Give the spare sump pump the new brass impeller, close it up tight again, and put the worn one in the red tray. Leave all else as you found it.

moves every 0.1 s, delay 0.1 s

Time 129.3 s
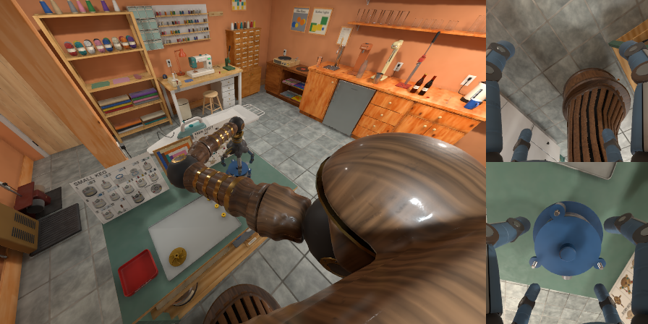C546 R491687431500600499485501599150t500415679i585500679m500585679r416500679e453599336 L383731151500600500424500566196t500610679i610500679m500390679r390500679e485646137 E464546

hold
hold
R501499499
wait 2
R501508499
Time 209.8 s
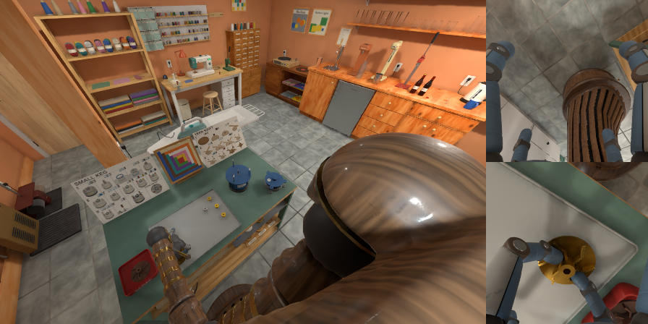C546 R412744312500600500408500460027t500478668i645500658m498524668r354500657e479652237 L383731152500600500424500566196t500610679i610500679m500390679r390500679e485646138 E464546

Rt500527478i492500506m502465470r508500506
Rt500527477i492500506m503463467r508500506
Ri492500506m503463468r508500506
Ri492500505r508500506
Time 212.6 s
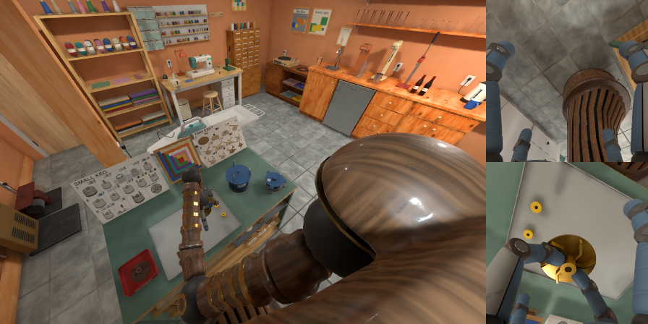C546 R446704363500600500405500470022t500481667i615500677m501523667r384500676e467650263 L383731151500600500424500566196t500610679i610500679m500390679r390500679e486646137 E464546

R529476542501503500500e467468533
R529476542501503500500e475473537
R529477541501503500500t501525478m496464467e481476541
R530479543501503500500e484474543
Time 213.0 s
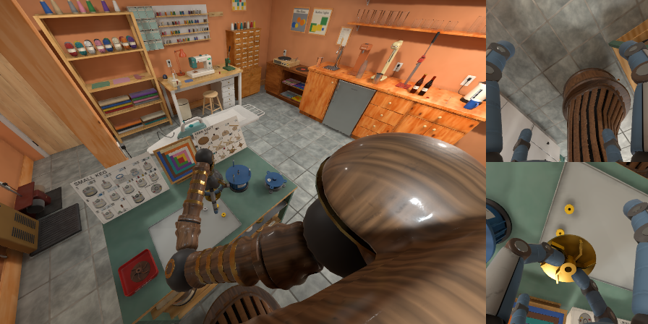C546 R458694382500600499404500474022t500481667i615500677m501523667r384500676e457640280 L383731151500600500424500566196t500610679i610500679m500390679r390500679e486646137 E464546

R531483544501503500500e492480545
R532488545501503499500e501488547
R531494545501503499500e507492547
R531497545501503500500e511492547
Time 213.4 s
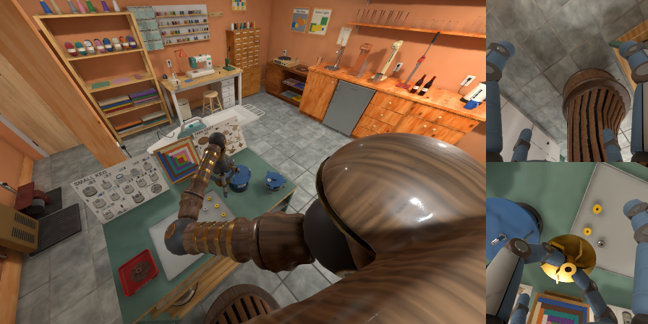C546 R472687401500600499402500478022t500481667i615500677m501523667r384500676e453631300 L383731151500600500424500566196t500610679i610500679m500390679r390500679e486646137 E464546

R531498545501503501500t501525478m495464467e513491547
R530499544501503501500e515490544
R527501539501503500500e516491539
R521502531e514494530
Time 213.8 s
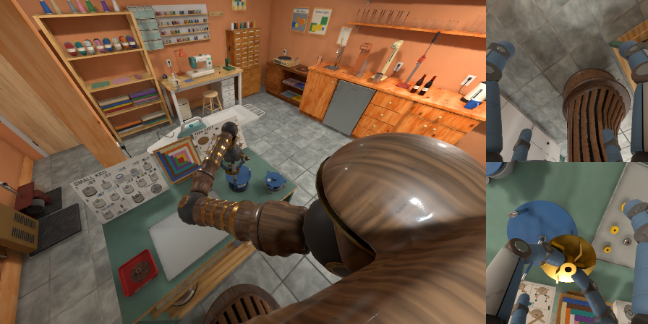C546 R485687421500600499402500482022t500482667i615500677m501523667r384500676e459627321 L383731151500600500424500566196t500610679i610500679m500390679r390500679e485646137 E464546

R515503521t501525478m494464467e510497520
R508502511501501500500t501525478e506498510
R502500504t501525478e502499503
R500499500t501525478e500500499
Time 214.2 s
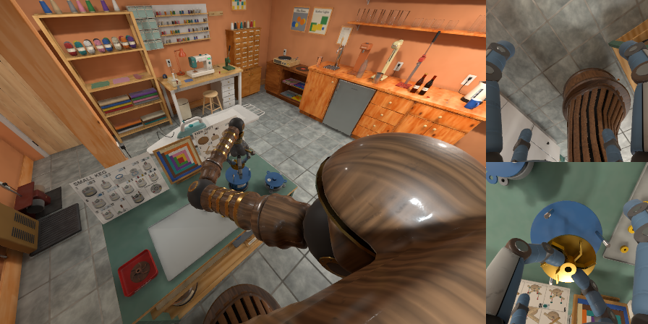C546 R492689431501600499401500484022t500482667i615500677m501523667r384500676e464625331 L383731151500600500424500566196t500610679i610500679m500390679r390500679e485646136 E464546

Rt501525478m493464467e499500499
R501499499501500500500t502525478
Rt502525478
Rt502525478
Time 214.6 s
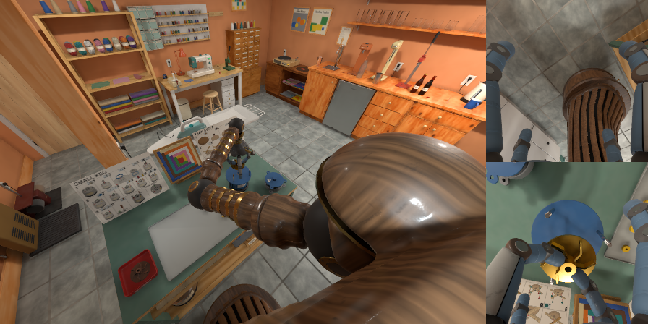C546 R492689431501600500401501485022t500482667i615500677m501523667r384500676e464625331 L383731151500600500424500566196t500610679i610500679m500390679r390500679e485646137 E464546

Rt502525478
Rt502525478m492464467
R500498498t502525478
Rt502525478
Rt502525478
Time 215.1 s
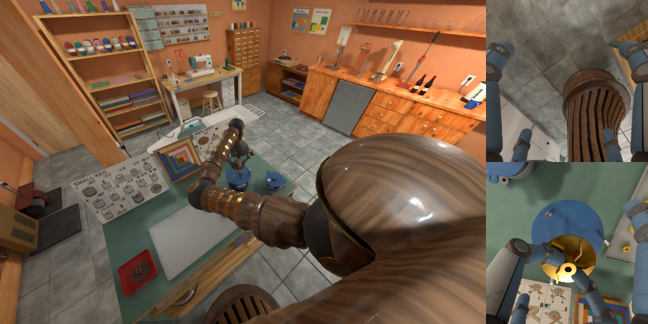C546 R491689431501600500401501485022t500482667i615500677m501523667r384500676e464625331 L383731151500600500424500566196t500610679i610500679m500390679r390500679e485646137 E464546

Rt502524478
Rt502524478
R501500500t502524478m491464467
R502509500t502525478
R502518499t502525478
R502521499t502525478
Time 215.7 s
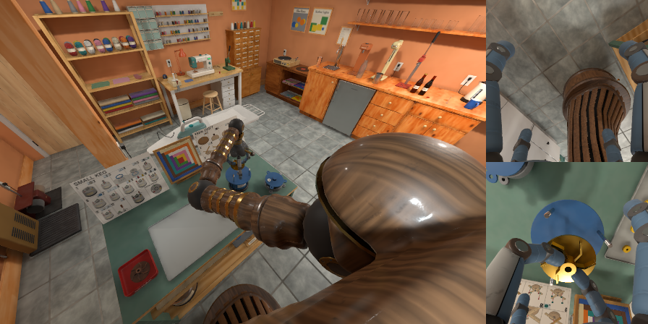C546 R492691431501600500401501485022t500482667i615500677m501523667r384500676e464626331 L383731151500600500424500566196t500610679i610500679m500390679r390500679e485646137 E464546

R502519500t502524478
R502516499t502524478e504504501
R501513499500500501500t502524478m490464467e502502501
R501511499t502525478e503503500
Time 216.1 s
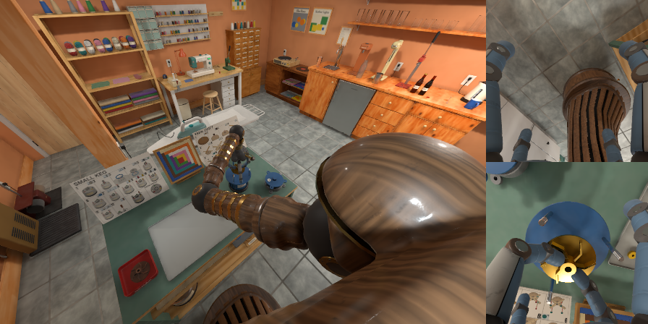C546 R492700431501600500401501485022t500482667i615500677m501523667r384500676e467630330 L383731151500600500424500566196t500610679i610500679m500390679r390500679e485646137 E464546

R501511499t503525478e503504500
R501512500t503524477m490463466e503504500
R502512500t503524478e504504500
R501512499t503524478e504503500
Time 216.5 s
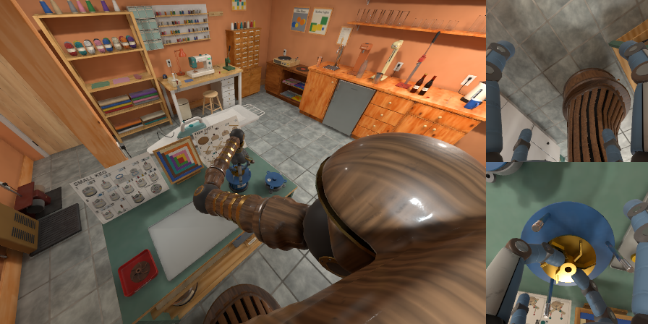C546 R492706431500600500401500485022t500482667i615500677m500523667r384500676e468631330 L383731151500600500424500566196t500610679i610500679m500390679r390500679e485646137 E464546

R501514499t503524478m489463466e504504500
R501517499t503524478e504506500
R501518499t503524478e504506499
R501514499t503524478
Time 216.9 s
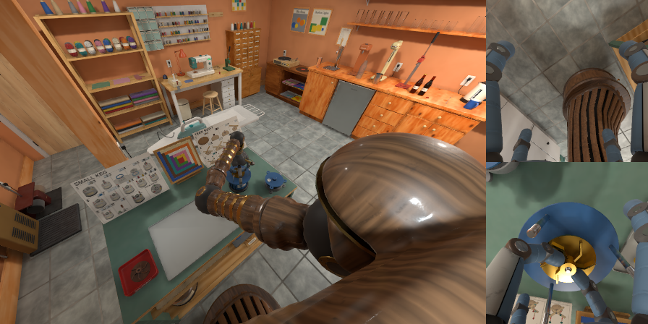C546 R492710432500600500401500485022t500482666i615500677m500523667r384500676e469632331 L383731151500600500424500566196t500610679i610500679m500390679r390500679e485646138 E464546

Rt503524478
Rt500525478m500464468
hold
hold
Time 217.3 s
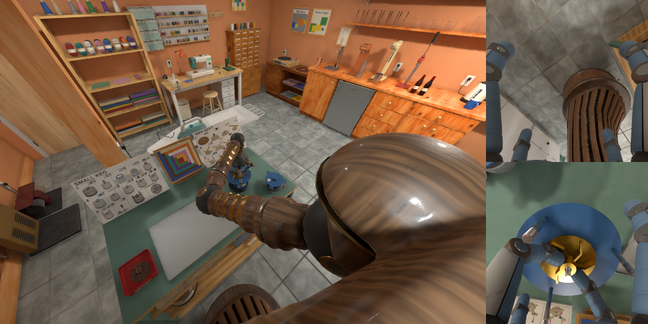C546 R492712432500600500401500485022t500481667i615500677m500523667r384500676e469633331 L383731151500600500425500566196t500610679i610500679m500390679r390500679e485646138 E464546

R501503499
R501501499t500519484m499471477
R501500499t500507495m500489493
Rt500499500m500501500
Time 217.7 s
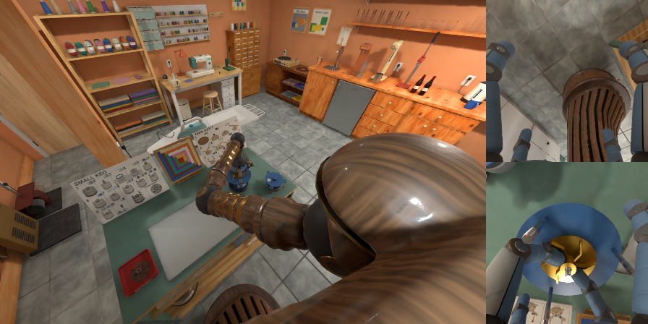C546 R492711432500600500401500485022t500481667i615500677m501523667r384500676e469633330 L383731151500600500425500566196t500610679i610500679m500390679r390500679e485646137 E464546

Rt500498500
Rt500497500m500503500
Rt500497500m500503500
Rt500493499i507500497m499506499r493500497
Rt500488498i519500490m499510498r482500490
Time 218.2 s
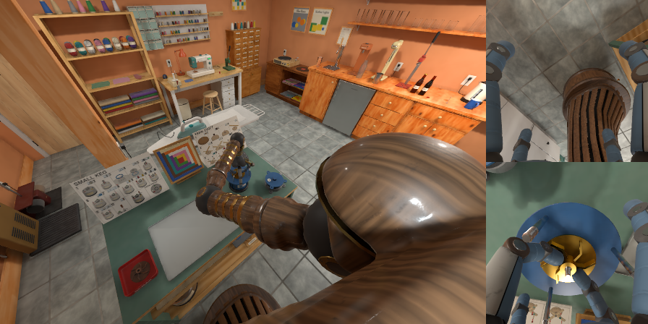C546 R492711431500600500401500485026t500479666i615500677m501525666r384500676e469633330 L383731151500600500424500566196t500610679i610500679m500390679r390500679e485646137 E464546

Rt500484498i520500489m498513497r480500488
Rt500487497i519500488m498511497r481500487
Rt500492497i514500490m498507497r486500490
Rt500501499i510500492m499497499r490500493
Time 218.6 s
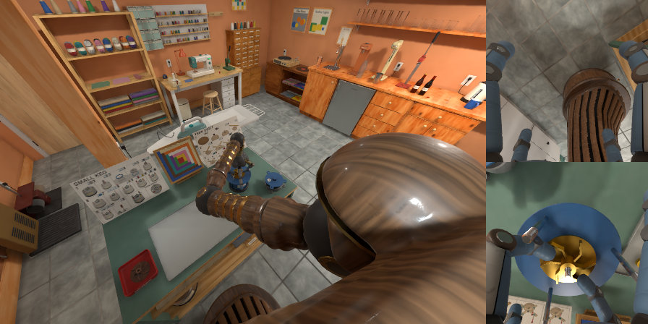C546 R492712431500600500401500485054t500463662i638500664m500537662r362500663e469633330 L383731151500600500424500566196t500610679i610500679m500390679r390500679e485646137 E464546

Rt500510498i502500498m500487496r499500500
Rt500515495i496500503m501480492r508500506
Rt500502501i502500498m501498502r499500499
Rt500499501i505500496m500500501r498500498
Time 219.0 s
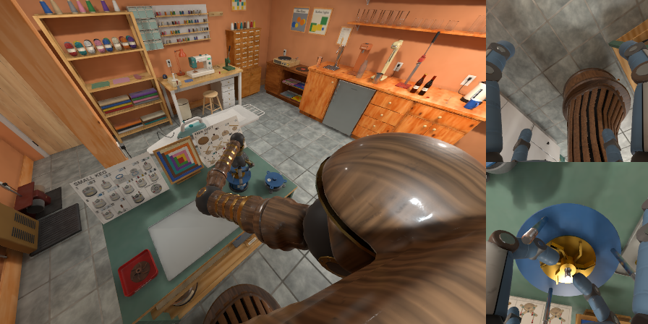C546 R492712431500600500401500485031t500474659i638500664m500524657r361500663e469633330 L383731151500600500424500566196t500610679i610500679m500390679r390500679e485646137 E464546

Rt500495504i504500497m500508506r493500494
Ri505500496r497500497
Ri503500497m500504502
hold
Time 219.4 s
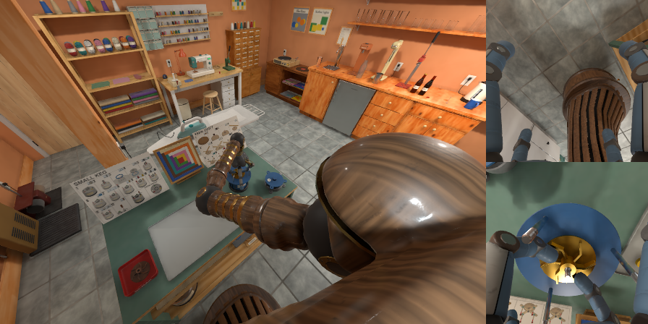C546 R492712431500600500401500485042t500469662i644500660m500530663r355500658e469633330 L383731151500600500424500566196t500610679i610500679m500390679r390500679e485646137 E464546

Ri503500497
R501498500i504500496
R501490500t500499500
R501479500
R501465500e490487502
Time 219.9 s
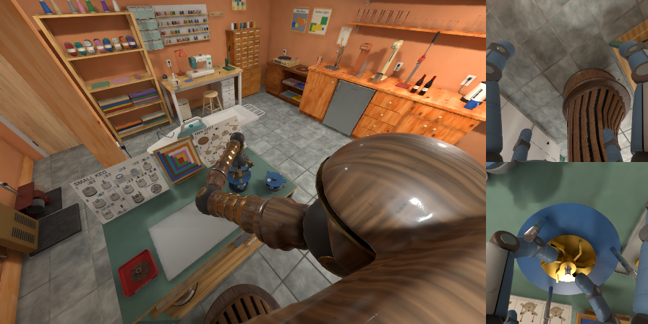C546 R492710431500600500401500485044t500468663i643500660m500532663r354500657e469633330 L383731151500600500424500566196t500610679i610500679m500390679r390500679e485646137 E464546

R503455499500501500500t500503500i503500497m500497500e488483504
R515456499500506500500m500495500e493484507
R529465499500512500500t500504500e499488511
R544484498499519500500t500502499i503500497m500497498e506494514
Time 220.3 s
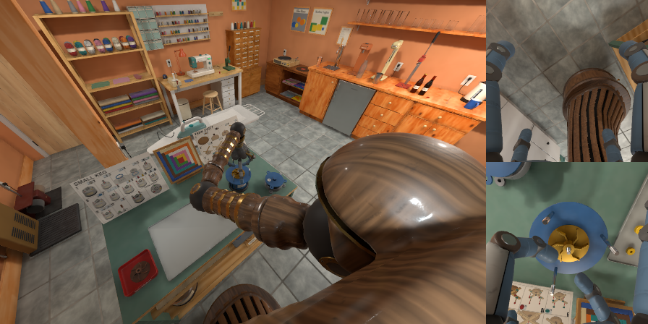C546 R494693431500600501401500488040t500470663i642500661m500529663r354500657e465627331 L383731151500600500424500566196t500610679i610500679m500390679r390500679e486646137 E464546

R554502498499525500500t500509495i501500499m500489493r504500503e511498517
R559510498499527500500t500501500i504500496m500498500r500499500e515500518
R558512498500526500500t500505497i502500498m500491496r503500503e517501518
R554518498500524499500t500498503i505500495m500504504r498500499e519504517
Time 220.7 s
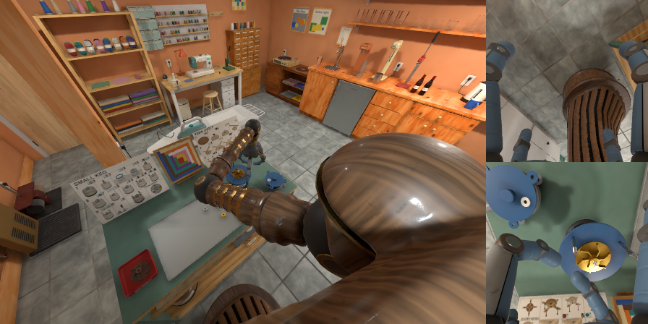C546 R516690430500600500403500523026t500476660i641500662m500521659r356500659e469625338 L383731151500600500424500566196t500610679i610500679m500390679r390500679e485646137 E464546

R549526497500522499500i505500496e520507515
R539536497500518500500e521511510
R531543498500514500500e521513506
R525543499500511499500i504500496e518513504
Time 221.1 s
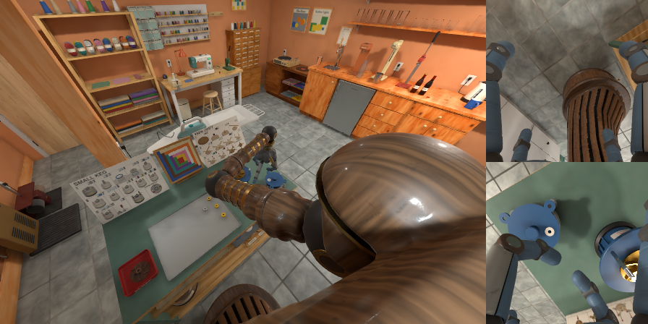C546 R536702429500600499416500554030t500475663i642500661m500525662r354500658e478628344 L383731151500600500424500566196t500610679i610500679m500390679r390500679e485646137 E464546

R520537499501509499500e515512503
R513526499501506500500i503500497e511509501
R509516498501504500500i504500496e508505500
R505507498
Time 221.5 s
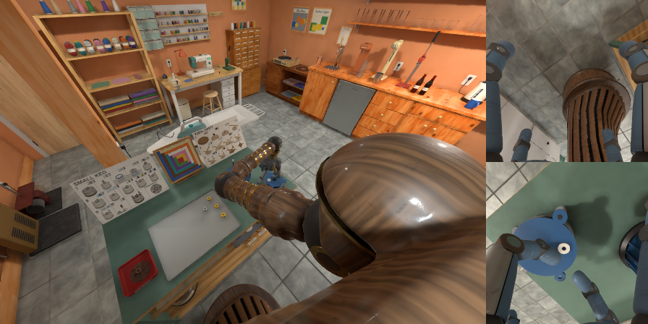C546 R545718429500600499424500565031t500475663i643500660m500525663r354500658e485633346 L383730151500600500425500566196t500610679i610500679m500390679r390500679e485646137 E464546

R502501499
hold
hold
R500507500
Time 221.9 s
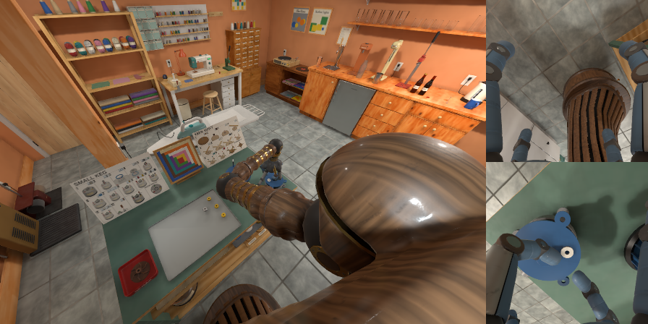C546 R546721429500600500425500567031t500475663i643500660m500525663r354500658e486634346 L383731151500600500424500566196t500610679i610500679m500390679r390500679e485646137 E464546

R500515500
R501518499
R501518499
R500515499
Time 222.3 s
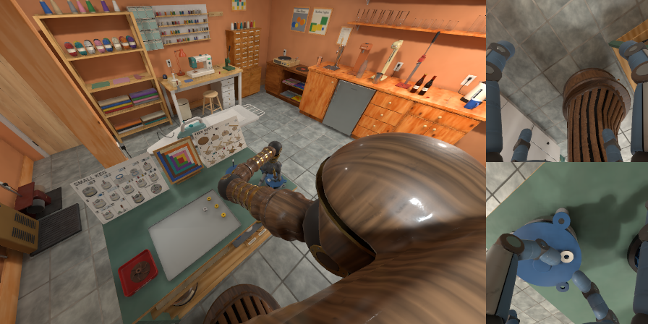C546 R546726429500600500425500566031t500475663i643500660m500525663r354500658e488636346 L383731151500600500424500566196t500610679i610500679m500390679r390500679e485646137 E464546

R500510499
hold
hold
Rt500503500i503500497m500497500
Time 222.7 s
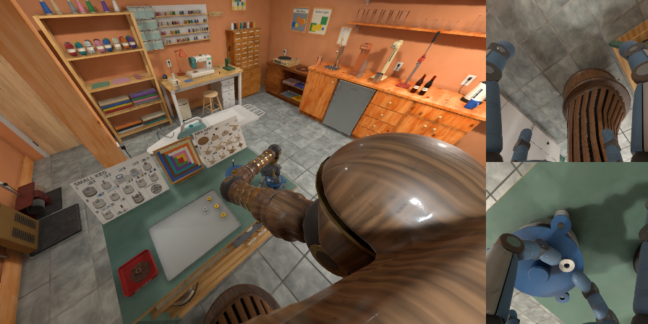C546 R546731429500600500425500566031t500475663i643500660m500525663r354500658e490638345 L383731151500600500424500566196t500610679i610500679m500390679r390500679e485646137 E464546

Rt500505500m500495500
Rt500505500
Rt500505500m500495500
Rt500502500m500498500
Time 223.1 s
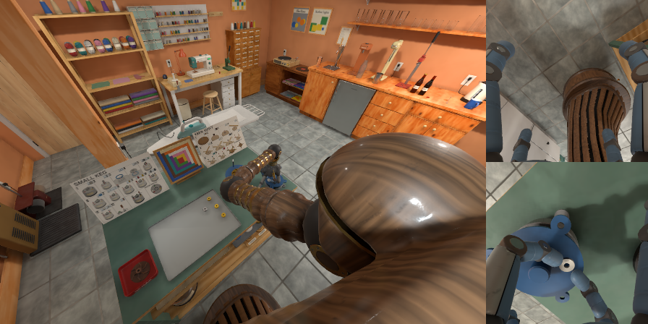C546 R546731429500600500425500566023t500479663i642500661m500521663r354500658e490638345 L383731151500600500424500566196t500610679i610500679m500390679r390500679e485646137 E464546

Rt500502499i503500497m500496498
Rt500502500i504500496m500498500
Rt500502499i504500497m500497498
Rt500505497i501500499m500493496r504500503
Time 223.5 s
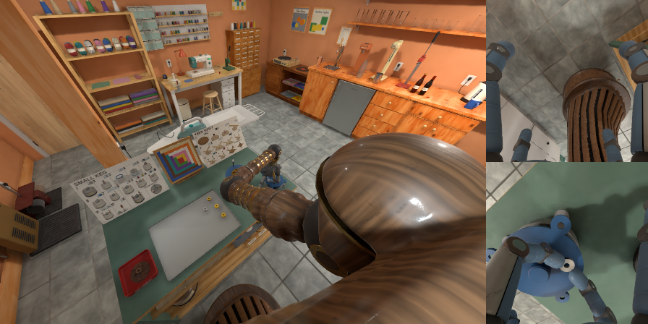C546 R546731429500600500425500566016t500482662i641500662m500518662r354500658e490638345 L383731151500600500424500566196t500610679i610500679m500390679r390500679e485646137 E464546

Rt500507495i496500503m500489492r508500507
Ri492500506
Ri492500506r508500506
Rt500508494i492500506r508500506
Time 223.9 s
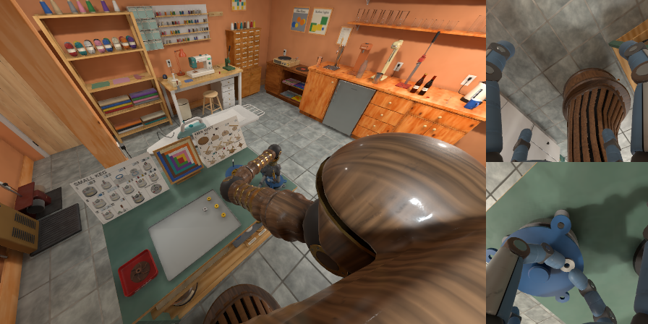C546 R546731429500600500425500566016t500483663i639500664m500518662r360500663e490638345 L383731151500600500424500566196t500610679i610500679m500390679r390500679e485646137 E464546

Ri492500505r508500506
Ri492500505r508500505
Ri492500505r506500504
Ri492500505r503500502
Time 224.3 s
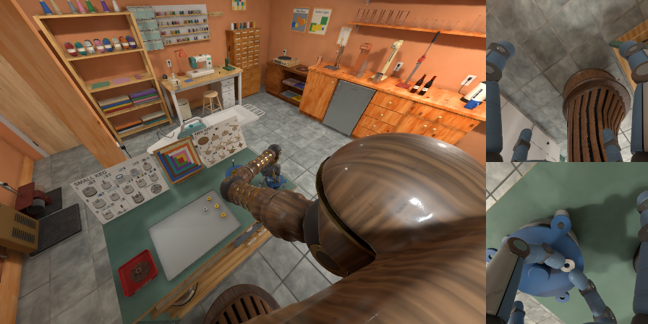C546 R546731429500600500425500566016t500483663i629500670m500518662r369500670e490638345 L383731151500600500424500566196t500610679i610500679m500390679r390500679e485646137 E464546

Ri492500504r504500502
R501492500i495500502r503500501e496495503
R500483500i497500501r502500501e493492503
R497469499i496500502r504500502e489489502
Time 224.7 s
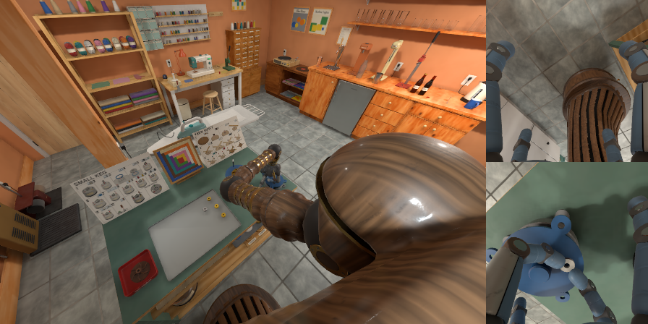C546 R546730429500600500425500566016t500483663i620500675m500518662r376500673e489637346 L383731151500600500425500566196t500610679i610500679m500390679r390500679e485646137 E464546

R496458499e486486502
R490450500e482483502
R483446500r503500501e479481501
R479445500499499500500e478479500
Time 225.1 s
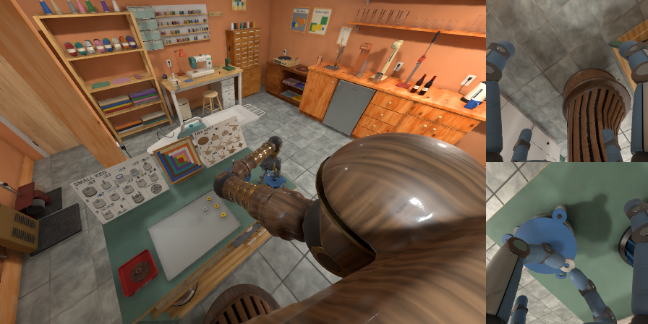C546 R544713429500600501425500566016t500483663i616500677m500518662r379500675e482631346 L383731151500600500425500566196t500610679i610500679m500390679r390500679e485646137 E464546

R475448500r503500501e479478499
R465457501499499500500r504500501e477480494
R455469501e476483489
R447483501499498500500e477488485
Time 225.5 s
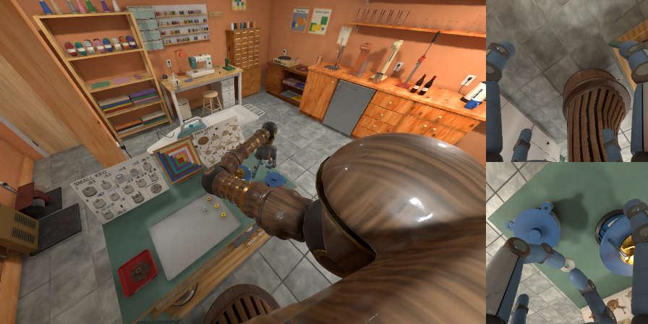C546 R532691430500600500425500566016t500483663i616500677m500518662r383500676e472622344 L383731151500600500424500566196t500610679i610500679m500390679r390500679e485646137 E464546

R443493502e479491483
R443498501500498500500e481493483
R445500501500498500500e483493484
R453507501e488497487
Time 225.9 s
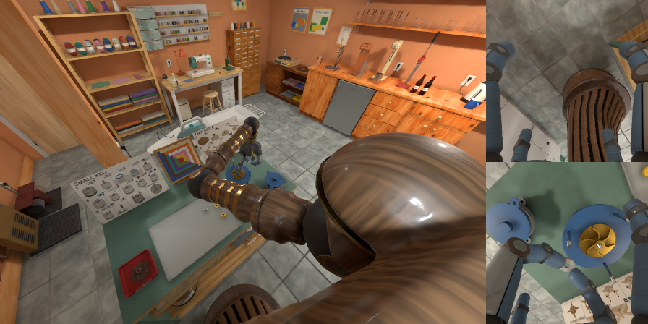C546 R508687430501600500423501564016t500483663i616500677m500518662r385500677e463618337 L383731151500600500424500566196t500610679i610500679m500390679r390500679e485646137 E464546

R465515501500499501500e494501491
R482518500
R495516500
R501510500
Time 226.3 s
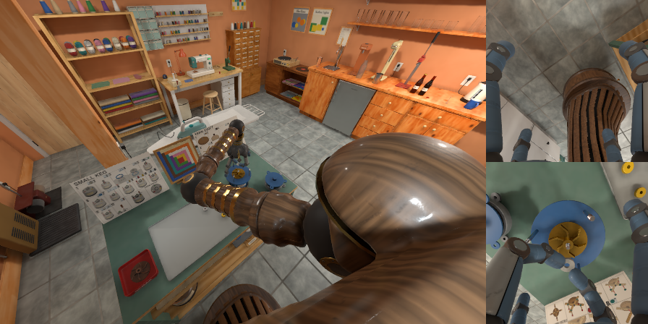C546 R492692431501600500422501563016t500483663i616500677m500518662r385500677e460618333 L383731151500600500424500566196t500610679i610500679m500390679r390500679e486646137 E464546

hold
hold
hold
R501509499
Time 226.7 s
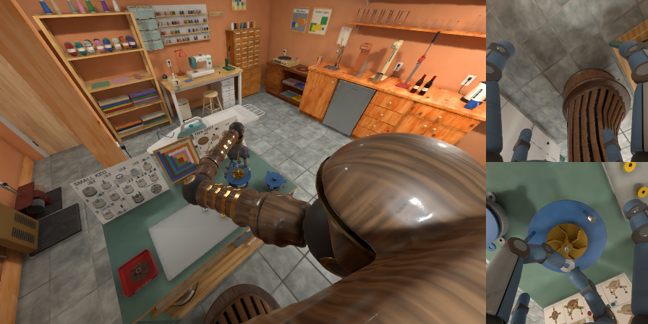C546 R491695431500600500422500563016t500483663i616500677m500518662r385500677e460619332 L383731151500600500424500566196t500610679i610500679m500390679r390500679e485646137 E464546

R502518499
R502520500
R502516500
R502512500
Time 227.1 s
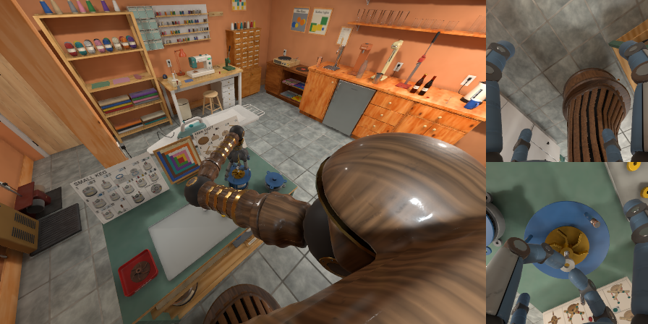C546 R491701431500600499422501563016t500483663i616500677m500518662r385500677e462622332 L383731151500600500424500566196t500610679i610500679m500390679r390500679e485646137 E464546

R502508499e501501501
R501505499
R501503500
R501502500
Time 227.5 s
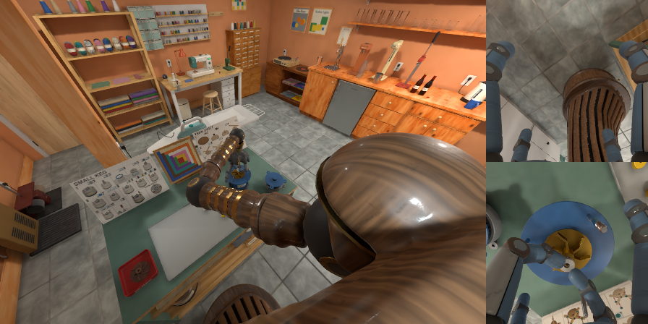C546 R492705431500600500422500563016t500483663i616500677m500518662r385500677e463623332 L383731151500600500425500566196t500610679i610500679m500390679r390500679e485646137 E464546

hold
hold
hold
R501505499
R501510499t500506496m500491495
